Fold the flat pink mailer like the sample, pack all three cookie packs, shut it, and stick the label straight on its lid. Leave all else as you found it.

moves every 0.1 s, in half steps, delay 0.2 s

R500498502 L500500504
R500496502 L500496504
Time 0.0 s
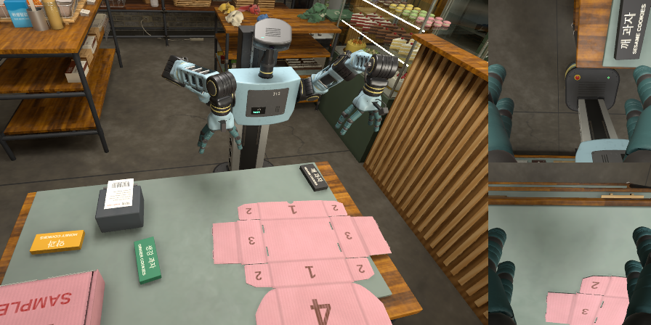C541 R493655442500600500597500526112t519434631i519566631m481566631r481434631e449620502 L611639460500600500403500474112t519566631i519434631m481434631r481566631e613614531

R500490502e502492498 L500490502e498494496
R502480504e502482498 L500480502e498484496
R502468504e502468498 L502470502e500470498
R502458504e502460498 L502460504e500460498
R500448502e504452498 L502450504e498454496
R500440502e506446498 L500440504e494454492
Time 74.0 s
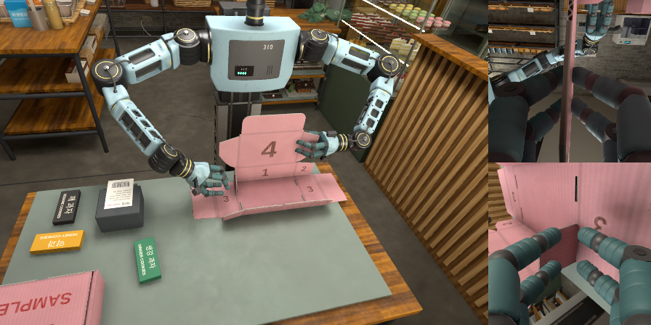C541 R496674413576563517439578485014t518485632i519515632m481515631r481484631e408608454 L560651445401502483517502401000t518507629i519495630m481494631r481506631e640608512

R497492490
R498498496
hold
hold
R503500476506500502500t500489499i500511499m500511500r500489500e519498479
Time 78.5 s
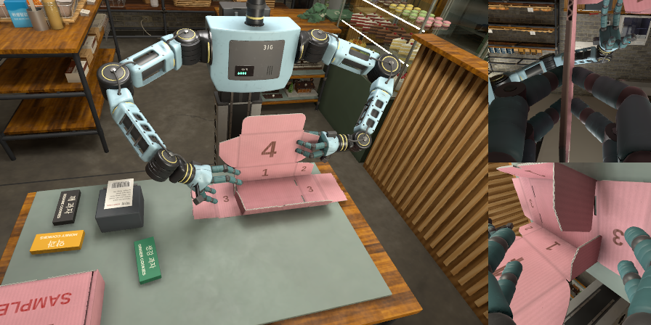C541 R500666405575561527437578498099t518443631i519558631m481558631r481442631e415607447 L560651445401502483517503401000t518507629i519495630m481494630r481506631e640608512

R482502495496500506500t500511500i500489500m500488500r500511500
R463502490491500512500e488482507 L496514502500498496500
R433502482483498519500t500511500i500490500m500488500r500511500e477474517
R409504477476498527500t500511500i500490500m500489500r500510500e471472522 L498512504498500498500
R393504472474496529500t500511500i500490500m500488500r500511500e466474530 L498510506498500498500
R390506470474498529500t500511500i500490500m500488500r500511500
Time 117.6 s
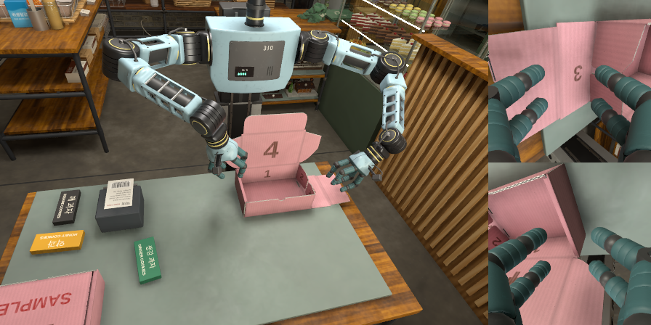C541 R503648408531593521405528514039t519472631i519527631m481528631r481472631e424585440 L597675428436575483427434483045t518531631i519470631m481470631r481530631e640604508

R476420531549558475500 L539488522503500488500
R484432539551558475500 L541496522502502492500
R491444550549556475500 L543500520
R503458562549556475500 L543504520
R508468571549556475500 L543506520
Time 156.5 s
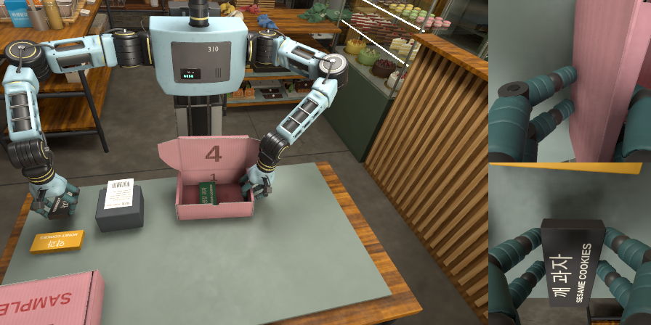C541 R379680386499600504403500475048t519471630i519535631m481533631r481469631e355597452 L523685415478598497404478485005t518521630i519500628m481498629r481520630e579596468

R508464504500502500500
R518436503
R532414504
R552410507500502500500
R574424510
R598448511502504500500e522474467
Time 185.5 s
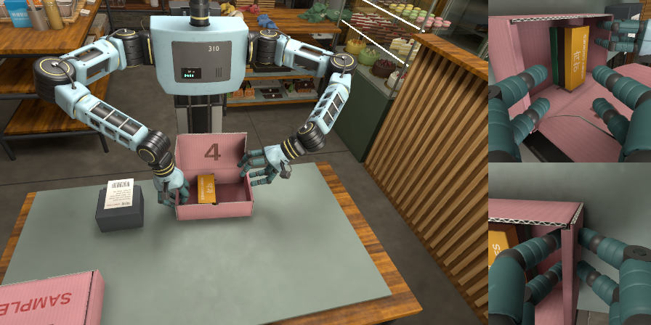C541 R464677398520598503403520485003t519494630i519513630m481512630r481493630e387595424 L518656409424564490437423491040t519528631i519472631m481472631r481532632e589599483

Lr500498500
hold
hold
Rt500527482i500463474m500462472r500537470 L500496500t500501500i500498500m500499500r500501500
Rt500514493i500480491m500479490r500520489 L502482498502494498500t500510500i500490500m500490500r500510500
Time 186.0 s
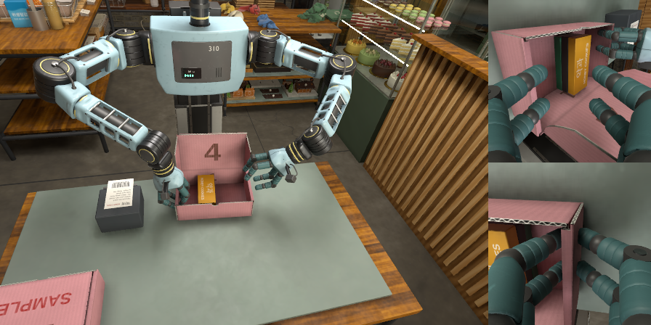C541 R464677398520598503403520485003t519494630i519513630m481512630r481493630e387595424 L521656407424564490436423491040t519528631i519472631m481472631r481528631e588600481

R498508500t500499500i500501500m500501500r500499500 L506460496504486496500i500490500
R496504500t500498500i500502500m500502500r500498500 L512432495506474494500
R496498500t500496500i500505500m500504500r500496500 L518408493508464492500
R496478500t500492500i500507501m500507501r500492500 L520394493510458493500e514440537
R492454502t500491500i500507501m500507501r500491500 L520390497510456493500
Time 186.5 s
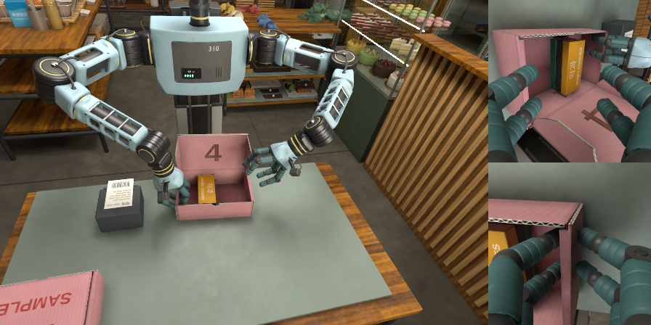C541 R464677397520598503403521486008t518490631i519514630m481514630r481490631e387595424 L522649406427566484436425483058t519537631i519463631m481463631r481537631e589597483

R476428501500500492500i500502501m500502501r500494500 L512398505513454491500
R456420506503500482500t500497500i500499500 L503408514513450491500
R429434516504500464500i500498500 L493422526515446489500
R410460535503500452500t500501500 L484432535515444489500
R416484567497498448500 L478440541515442489500
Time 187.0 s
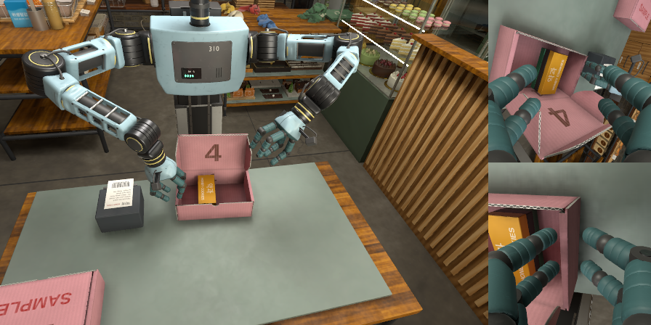C541 R460665397527596504405527486022t519481631i519519631m481519631r481482631e381592427 L526627405440573467442432455059t519538631i519462631m481462631r481538631e592585492

R432498596491496449500 L474444543515440489500
R455504622487496453500 L473448545515440489500e481438509
R469508632486494455500 L473456545517442491500e474434501
R479512633488490455500 L467468544515448491500
R489516626493486454500 L459484544515452491500
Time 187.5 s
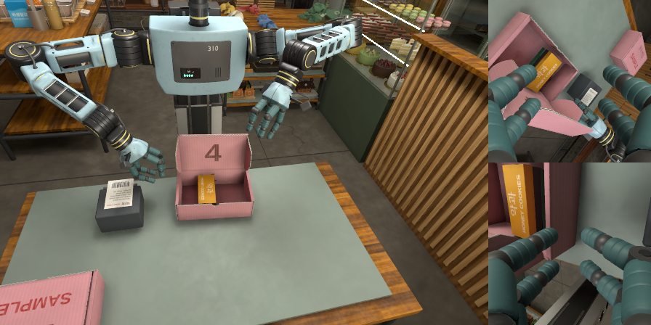C541 R446662414559581500421558482020t519482631i519518631m481518631r481482631e354598453 L522615413464581454462442428059t519538631i519462631m481462631r481538631e591574498

R512524605492486456500 L448504543512458493500
R539534582490488461500 L440520541510464493500
R571548556487494475500 L436532540508468494500
R590556535485500487500 L438534539508470494500
R585548523484502497500 L450528533506476496500
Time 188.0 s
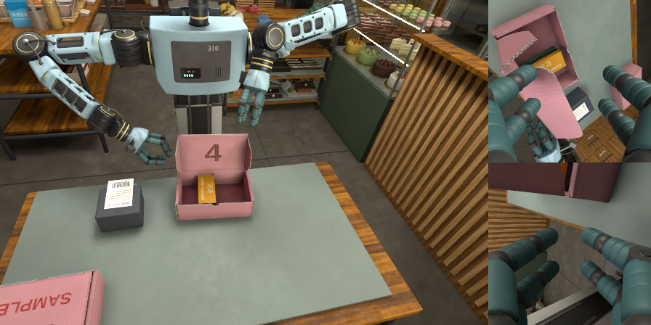C541 R448666437581559500444577470020t519482631i519518631m481518631r481482631e346600475 L512614422485587453485451414059t519538631i519462631m481462631r481538631e583561494

R567532518486502499500 L464520526504482498500
R551518517488504499500 L473514521504488498500
R545514515490504501500 L477510519502490498500
R542516508490506501500 L479510517502492498500
R542516502490506501500 L477512517502490498500e469480486
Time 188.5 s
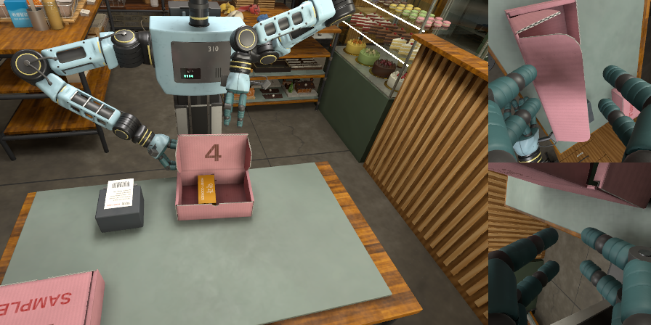C541 R463675441582557494445575464020t519482631i519518631m481518631r481482631e352605458 L503620428495589455497455411059t519538631i519462631m481462631r481538631e573552487

R548520495490506501500 L467518522504486498500e451474477
R555522487490506499500 L452526531506478496500e430466468
R545518481492504500500e531556486 L448528533506478496500e424470466
R527510477e520536493 L454524529506480496500
R511504483 L471514520504488498500
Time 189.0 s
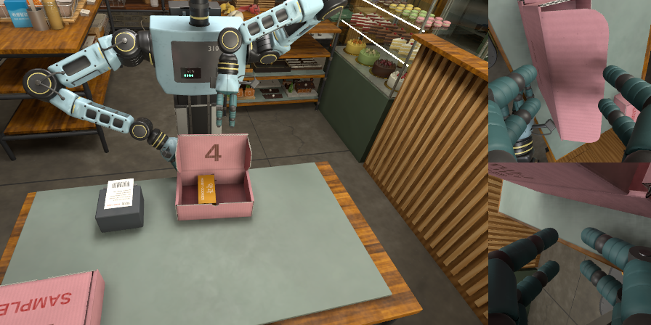C541 R473679440581557487443572461020t519482631i519518631m481518631r481482631e357617454 L496623432502590457506457410059t519538631i519462631m481462631r481538631e564547483

R504500492
L498502506
hold
hold
hold
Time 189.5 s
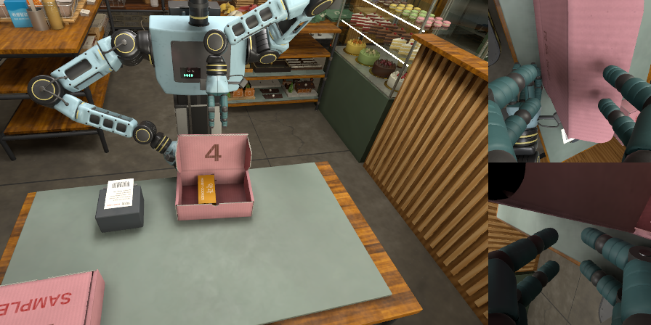C541 R475680437581556486443572460020t519482631i519518631m481518631r481482631e360622453 L491626435506591460512459409059t519538631i519462631m481462631r481538631e554544479

hold
hold
R502500502 L504498502
R504502502
hold
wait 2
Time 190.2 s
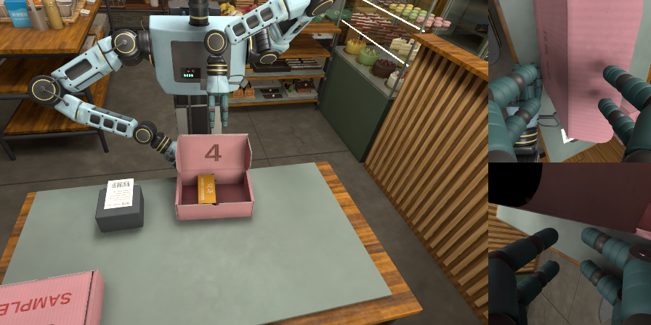C541 R475680437581556486443572460020t519482631i519518631m481518631r481482631e360622453 L491626435506591460512459409059t519538631i519462631m481462631r481538631e555544479

L502504498
L505508490
L507514478500498500500
Re498506506 L508518468
L510522457
L511526445
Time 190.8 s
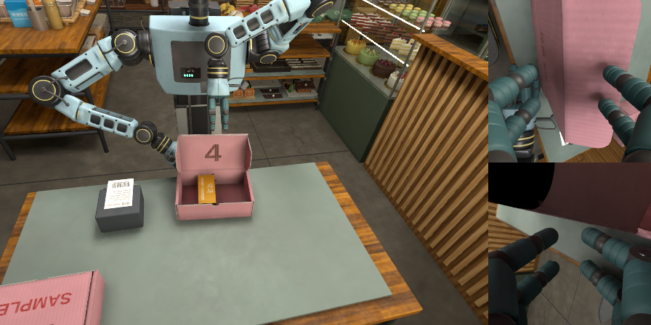C541 R476681437581556486443572460020t519482631i519518631m481518631r481482631e360622453 L492628433506591460512460409059t519538631i519462631m481462631r481538631e554545478

R502498500e500506506 L512528435
Re500508508 L512532429
L512534429504500502500
L512534431510500503500
L512536435522500503500
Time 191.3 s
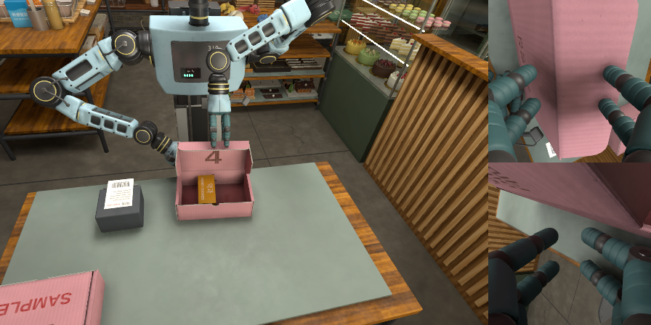C541 R476680437581557486443572460020t519482631i519518631m481518631r481482631e360624454 L494634420506592461512460409059t519538631i519462631m481462631r481538631e553549472

R502500500e500506504 L511538439534500504500
Re500506504 L511542443542500506500
L509542448544500506500
L508544456544500506500
R502498502 L506544462544500506500r500499500
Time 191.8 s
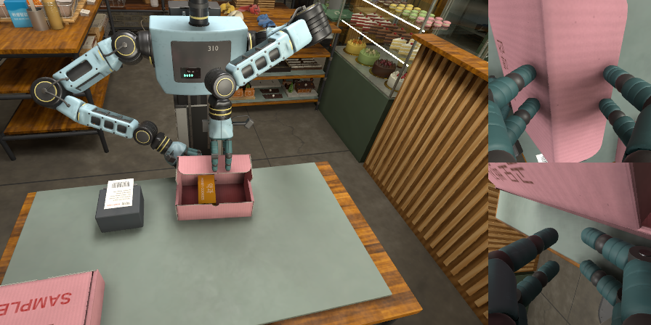C541 R476681437581557486443572460020t519482631i519518631m481518631r481482631e360625455 L496642406503598481513481403060t519538631i519462631m481462631r481539631e552560462

R502498502 L506544468546500509500
L505544474546500509500m500501500
L503542486544500506500
R502500500 L502540498540500506500
L499536514530500504500r500498500
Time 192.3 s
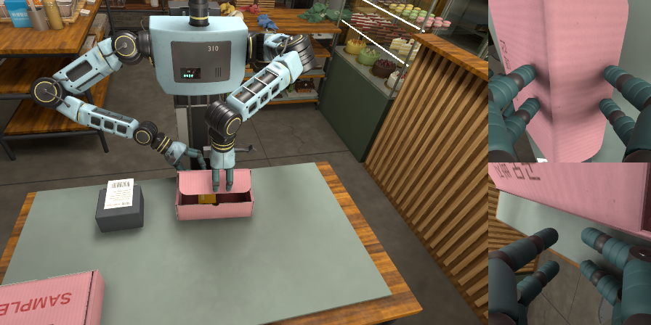C541 R476681437581556486443572460020t519482631i519518631m481518631r481482631e360625455 L497651399498599515514515402060t519538631i519462631m481462631r481539631e544577451

L497530526
L496524532500500500500
L496518534490500499500
R502498502 L498512528488500499500t500499501
L499506520492500500500
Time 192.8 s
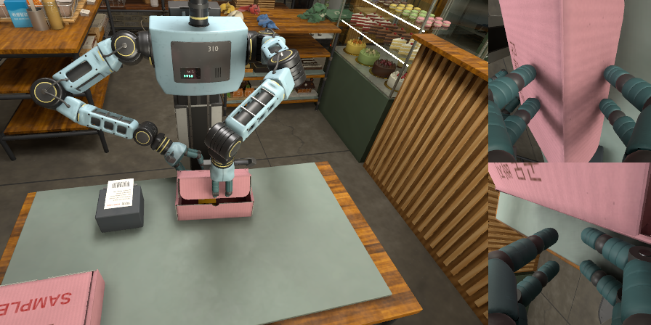C541 R476681436581556486443572460020t519482631i519518631m481518631r481482631e360625455 L496657402496595530513530405061t519539631i519462631m481462631r481539631e539587448

Lr500497500
hold
L502500504500500500500t500498500
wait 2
Lr500497500
L500502504t499500500i500498500m500498500r500499501
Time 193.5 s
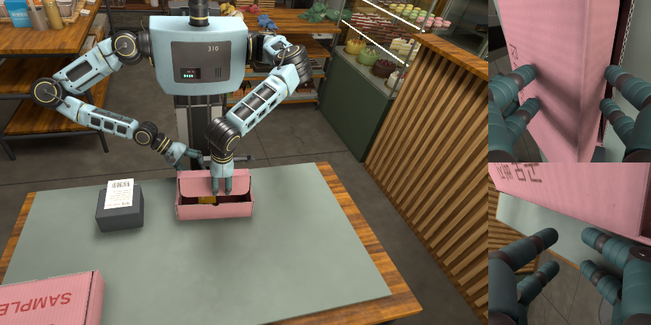C541 R476681436581556486443572460020t519482631i519518631m481518631r481482631e360625455 L496659404497597525513525404060t519539631i519462631m481462631r481539631e543584449

L502508504m500497500
L504516500r500499500
L504524492t500500499m500499500r500499500
L505530486500500500500
L505530484494500500500t501500500
L505524486486500499500
L505516490
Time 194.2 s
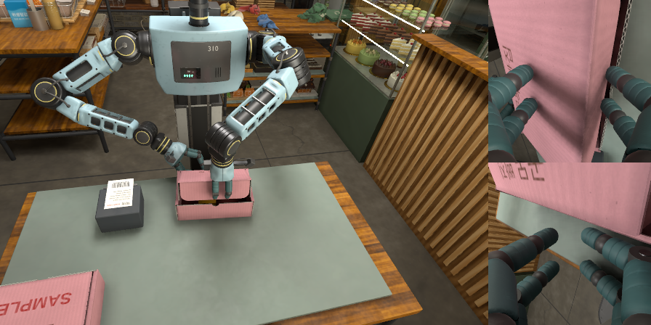C541 R476681436581556486443572460020t519482631i519518631m481518631r481482631e360625455 L496662403497597525513525404065t518540631i519459631m481459631r481540631e542586448

Lm500502501r500499500
Li500502501m500503501r500501500
Li500503501
Lm500504500
Li500504500m500505500
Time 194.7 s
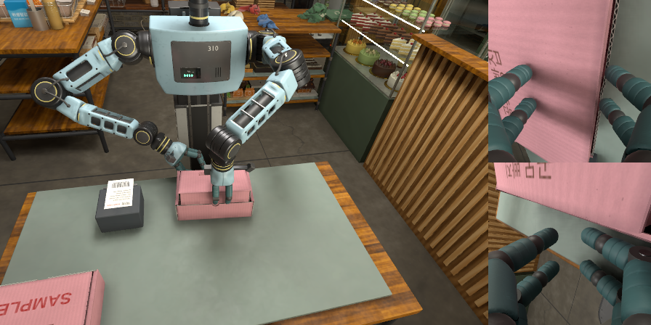C541 R476680436581556486443572460020t519482631i519518631m481518631r481482631e360625455 L497665401497598520514520403065t519540631i519458631m481458631r481539632e542587448

L502500500496500500500t500503500i500501500m500502500r500504500
L502500500490500497500m500501500
L504500500480500497500t500503500
L504502500468500494500i500501500e519458513
L504502500458500494500i500501500
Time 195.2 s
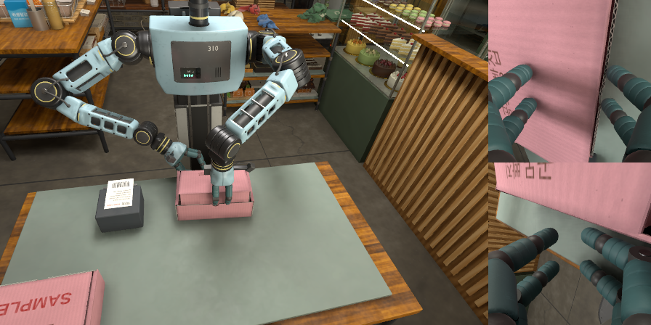C541 R476680436581556486443572460020t519482631i519518631m481518631r481482631e360625455 L497665401498598518513518403068t519542631i519458631m481458631r481542632e542587448

L502506500454500493500i500501500
L502510502456500496500m500502500
L502514502468500496500i500501500
L502514502482500499500i500499500
R502500502 L500508502492500500500
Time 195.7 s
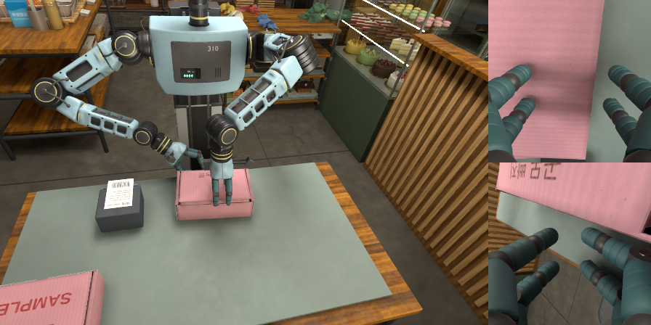C541 R476680436581556486443572460020t519482631i519518631m481518631r481482631e360625455 L497666400502600491514491401069t519543631i519458631m481456631r481543632e546577452

L500498502494500500500
L500476502492500498500
L500456504488500497500
L500446504488500497500m500501500
L502454508490500499500m500499500
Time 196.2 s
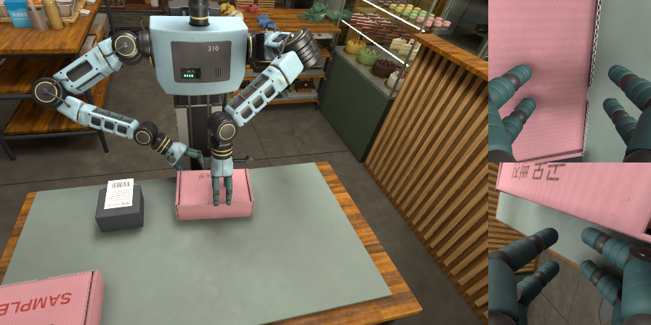C541 R476681436581556486443572460020t519482631i519518631m481518631r481482631e360625455 L497666400503598482514482403069t519543631i519457631m481458631r481543632e547574453

L502472506
hold
hold
hold
hold
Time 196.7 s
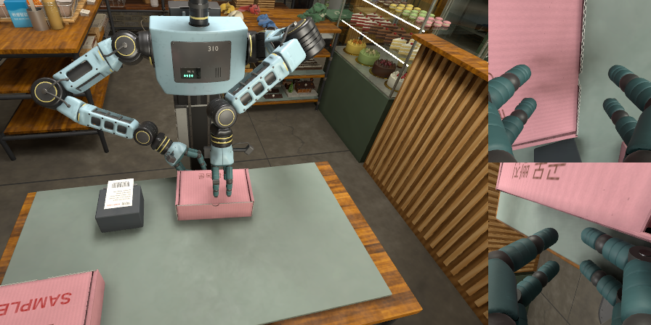C541 R476681436581556486443572460020t519482631i519518631m481518631r481482631e360625455 L497658400503597476514476404070t519543631i519457631m481458631r481543632e548568456

hold
B495501500
B484505500
B469510500
B456514500
